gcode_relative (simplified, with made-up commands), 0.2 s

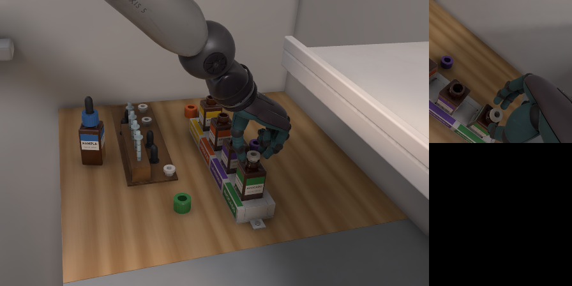R 488 -424 124, 5 6 -100, 87 -50 1, 31, tips 15 24 124, 24 70 126, 6 69 125, -10 41 61, -22 40 56. Base. Camera -84 -709 534, 71 46 -53, 57 -82 7

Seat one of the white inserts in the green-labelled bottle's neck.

G91 G1 X0.0 Y0.9 Z6.6 A-1.7 B1.5 C0.0 S30.2
M100 (little) -0.7 0.1 0.9
